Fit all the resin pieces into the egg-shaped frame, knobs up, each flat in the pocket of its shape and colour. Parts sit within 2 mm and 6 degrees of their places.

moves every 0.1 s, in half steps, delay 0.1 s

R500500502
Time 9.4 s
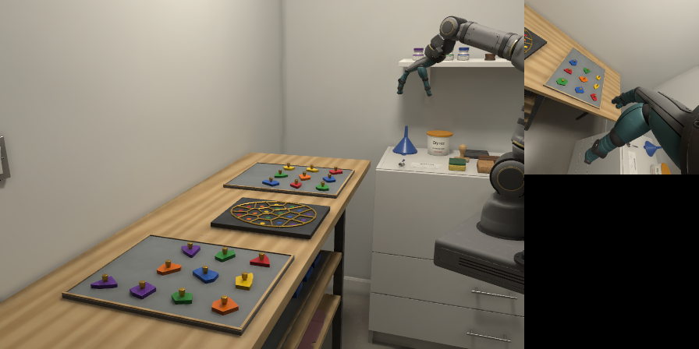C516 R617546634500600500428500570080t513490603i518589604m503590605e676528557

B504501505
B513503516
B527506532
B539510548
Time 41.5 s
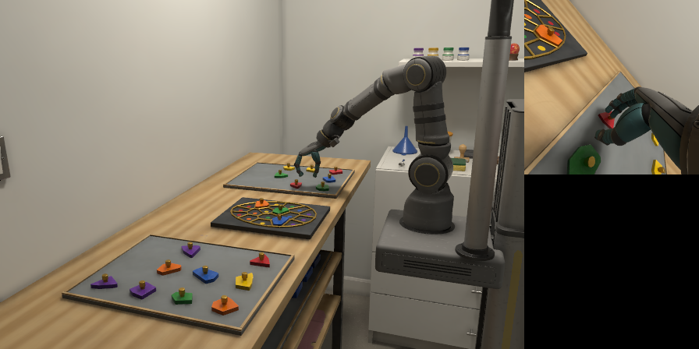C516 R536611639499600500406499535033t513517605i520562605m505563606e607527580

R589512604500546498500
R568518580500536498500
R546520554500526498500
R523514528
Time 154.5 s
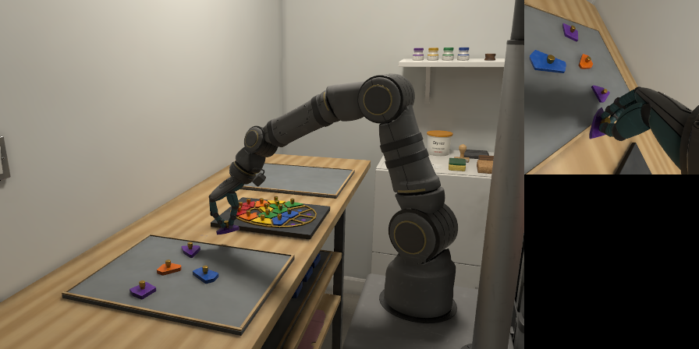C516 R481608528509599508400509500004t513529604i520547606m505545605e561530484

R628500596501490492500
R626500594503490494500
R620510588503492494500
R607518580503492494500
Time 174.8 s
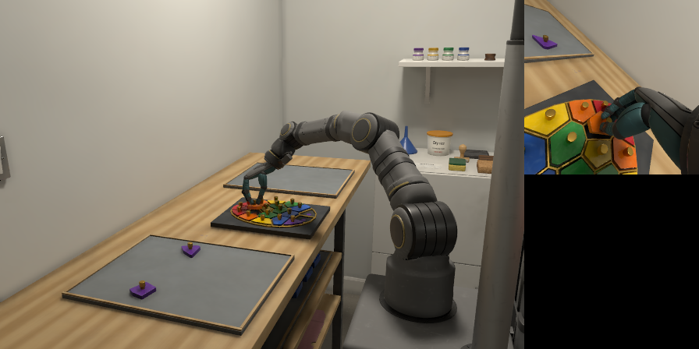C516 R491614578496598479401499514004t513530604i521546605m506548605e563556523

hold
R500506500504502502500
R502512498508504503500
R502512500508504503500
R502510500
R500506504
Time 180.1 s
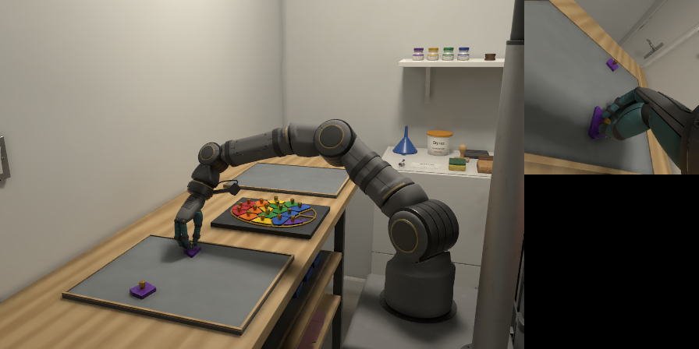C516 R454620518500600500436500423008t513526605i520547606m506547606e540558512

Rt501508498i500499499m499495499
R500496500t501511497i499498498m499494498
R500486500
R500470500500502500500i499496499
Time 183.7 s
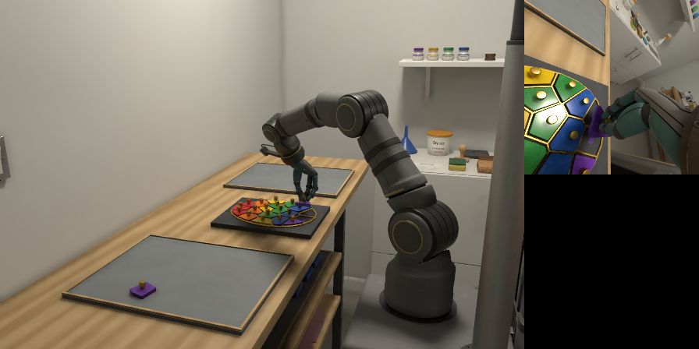C516 R529610572495598481589513543004t513529605i519546605m505546606e549543504

R511520507
R504512502
Rt499511496
hold
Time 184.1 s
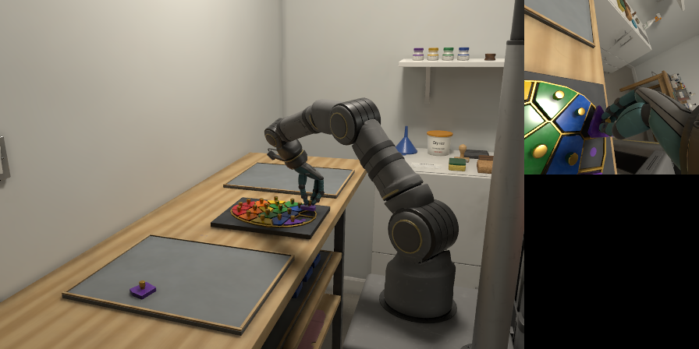C516 R531614574495598481593511534004t513529605i519546605m505546606e548545505

R500500500
hold
hold
R498504502496490502500
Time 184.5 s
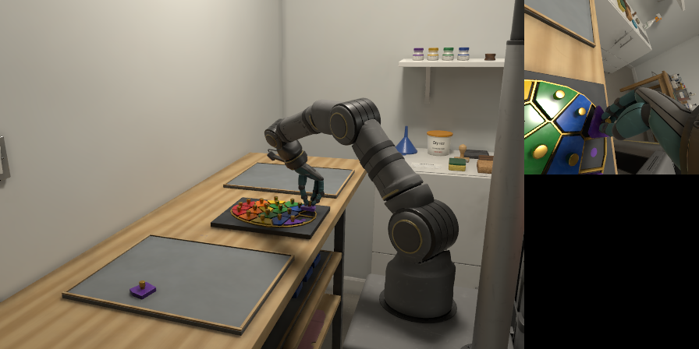C516 R531614574495598481593511534004t512529605i519546605m505546606e548545505

R498510502495482507500
R498512502495484507500
R500510502
R500506504500498500500
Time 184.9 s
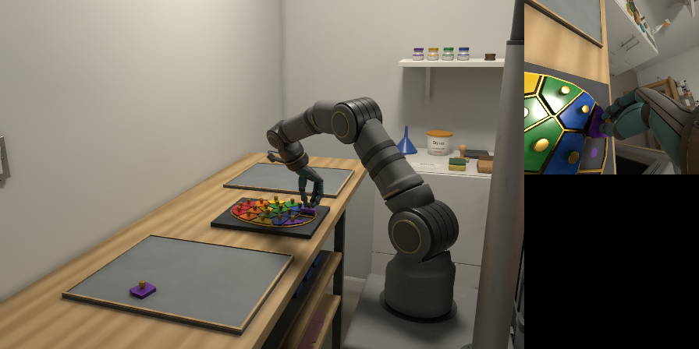C516 R530616574494597478590515541004t512529605i519546605m505546606e549545505

R503504506504500498500
R500504504514500495500
R500506498523500492500
R497508492529500491500
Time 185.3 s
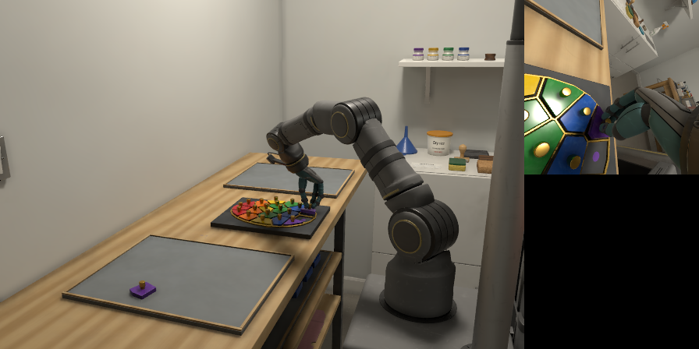C516 R531617575496598482590512542004t512528605i519546605m505546606e548545505

R497510490527500491500
R497508492519500494500
hold
R500502498502500498500
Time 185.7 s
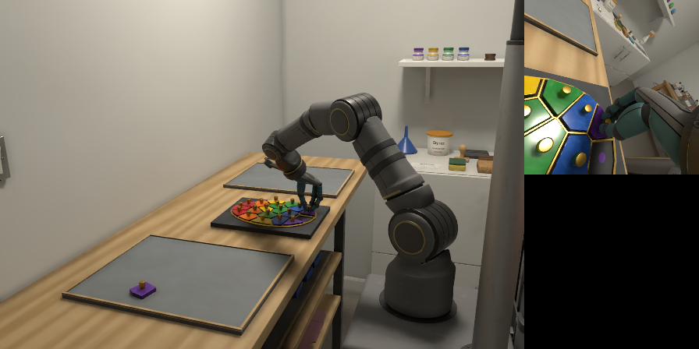C516 R530618574500600498590501543004t513528605i519545605m505545605e547542500

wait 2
R502500500t499509498i500496499m500496499
Rt500503499i500499499m500499499
R502498500t500499500i500501500m500501500
R500496500t500499500
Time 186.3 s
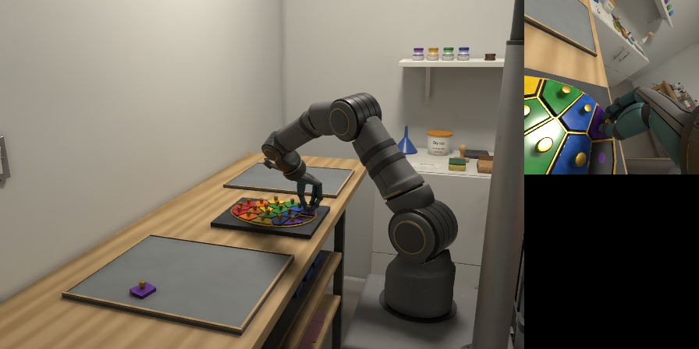C516 R530618574501600497590500543006t513527605i520546605m505545605e547542500

R500492500t500499500i500502500m500502500
R498486500t500498500i500503500m500503500
R498476498t500495500i499507500m500508500
R493468495500496500500t500490499i500512500m500513500
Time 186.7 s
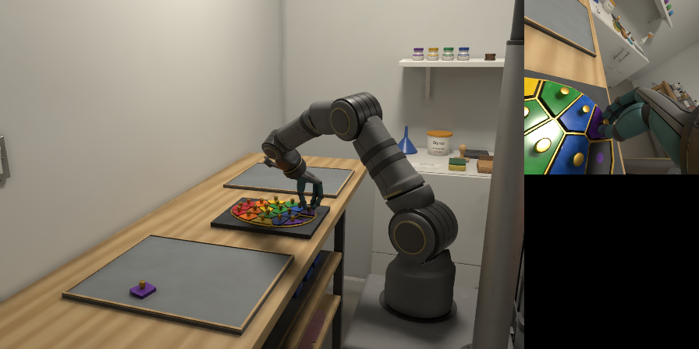C516 R530616574501600497590501543013t513524605i520550605m505550605e547541499

R477470476500484500500i500512500m500512500
R457480454500470500500t500495500m500508500
R430490423500454502500
R410496403500440502500
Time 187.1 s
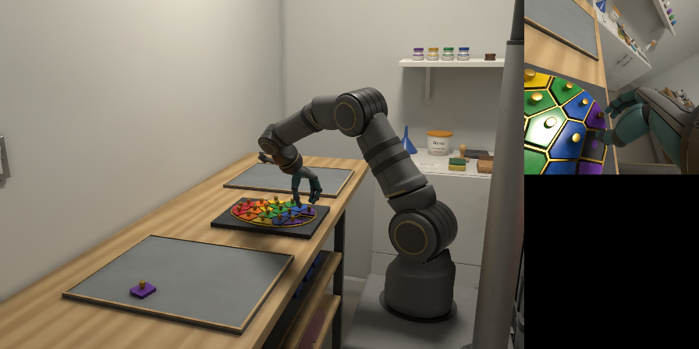C516 R526612569501600498585501553032t513516604i520561605m505561605e549539496

R396498388500432502500
R392500384500428500500
R392500382500428500500
R392500382498428502500
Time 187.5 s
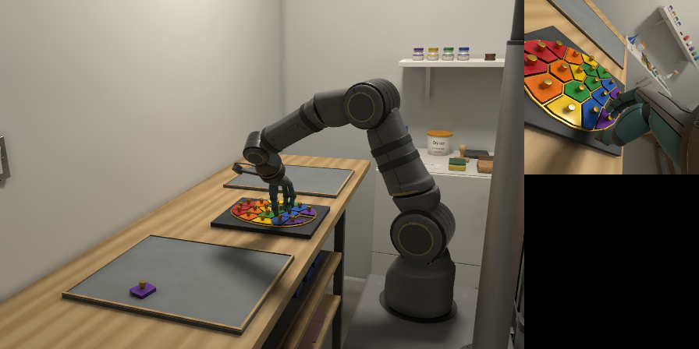C516 R508612549501600499556501583033t513516605i520562605m505562606e552533485

R392500382498430502500
R392500382498430502500
R394500382500428502500
R394498384500428502500
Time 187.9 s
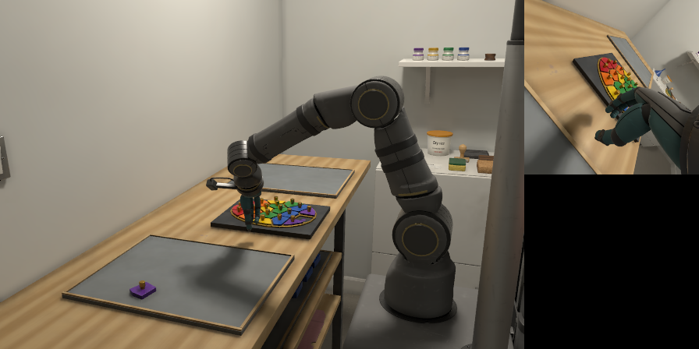C516 R488612528501600499516501599033t513516605i520562605m505562606e554531478

R394498384500428502500e485504491
R392500384498428502500
R392500384498428502500
R392500384498428502500
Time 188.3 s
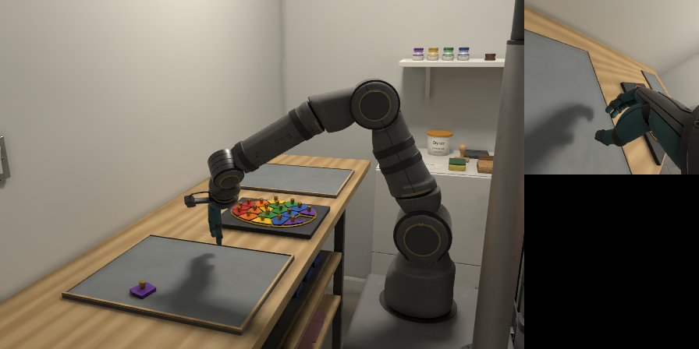C516 R469612507501600499471501596033t513516605i520562605m505562606e551532476

R392500384500428502500
R392502386500428502500
R396506388500430502500
R403514397500436502500
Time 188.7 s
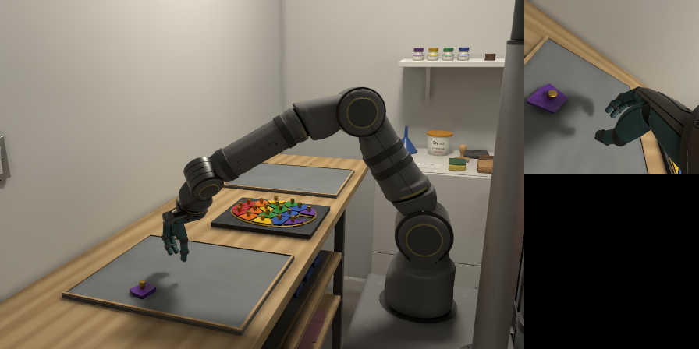C516 R448612483501600500429501570033t513516605i520562605m505562606e541537475

R424518421500450502500
R449518449498466502500
R473514475498482502500
hold
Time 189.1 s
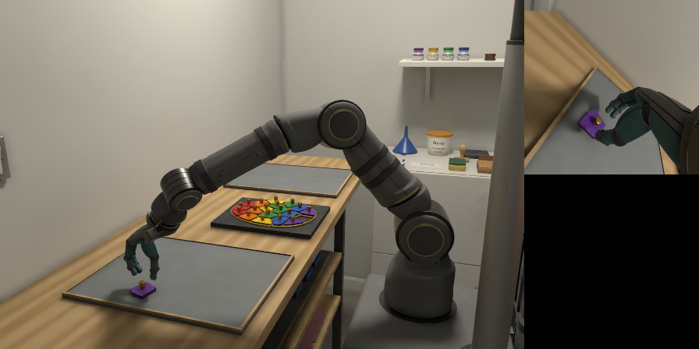C516 R438615472501600500414500551033t513516605i520562605m505562606e535541474

R498504500
hold
hold
hold
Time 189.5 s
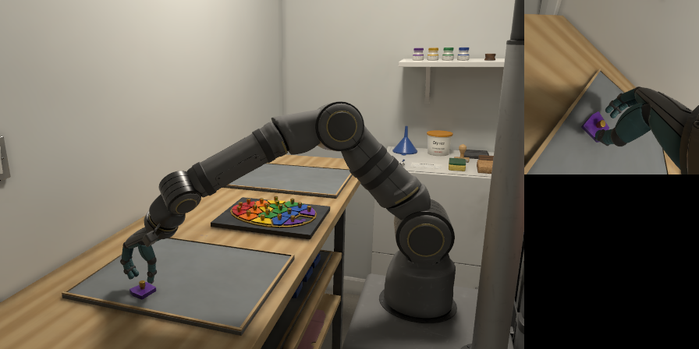C516 R437615471500600500413500550033t513516605i520562605m505562606e534542474

hold
hold
hold
R500498504
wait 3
R502508502t500505500i500498500m500497500
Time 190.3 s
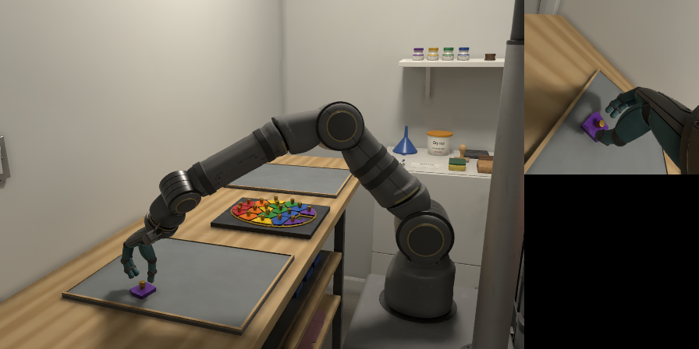C516 R437615471500600500413500550033t513516605i520562605m505562606e534542475

R502516502t500507500i500496500m500494500
R502522502t500507500i500496500
R500518502t500506500i500496500m500494500
R500514502t500505500i500496500m500494500
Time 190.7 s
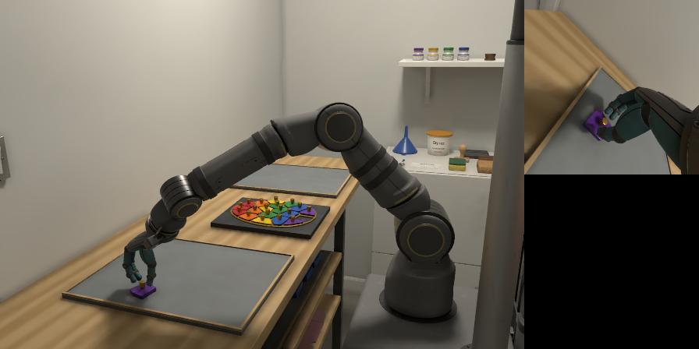C516 R437618472500600500413500550022t513523605i520558605m505557606e534542474

R500508502t500505500i500496500m500494500
Rt500505500i500495500m500494500
Rt500505500i500495500m500494500
R500500500t500506500i500495500m500494500
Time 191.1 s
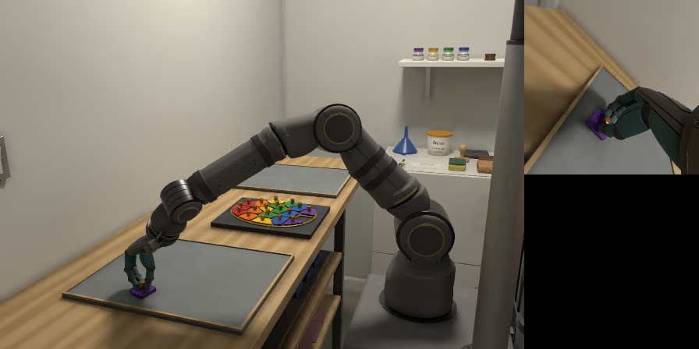C516 R437620472500600500413500550009t513529605i520552605m505549606e533543474

Rt500501499i500495500m500498499
Rt500503499i500499500m500498499
R500500502t500507498i500498499m500496498
Rt501512497i499497499m499495498
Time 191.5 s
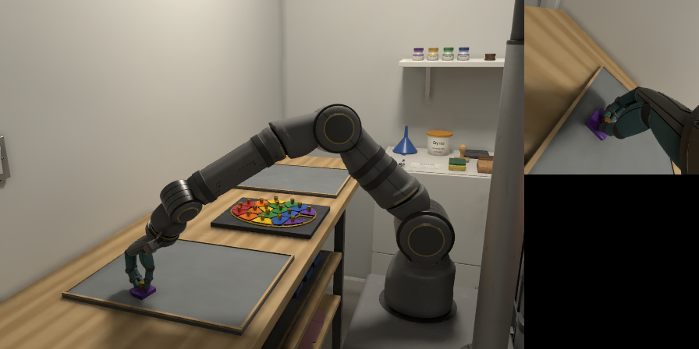C516 R437620471500600500413500550006t513529605i520550606m506547606e533543474

R500492502t501510497
R500478502i499496498
R505460506500498500500i499494498m500497499
R511442513500494498500t500507498
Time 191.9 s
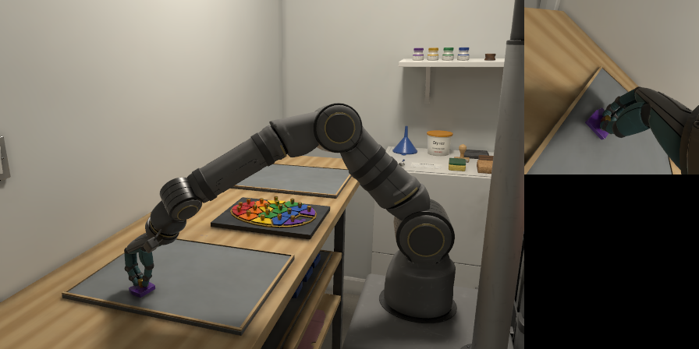C516 R437617472500600500413500550003t513532604i520551606m505545605e534542475

R529442531500484498500
R554456561500470496500
R581478586499456494500
R599490605499448492500t500509497i499494498e592464557
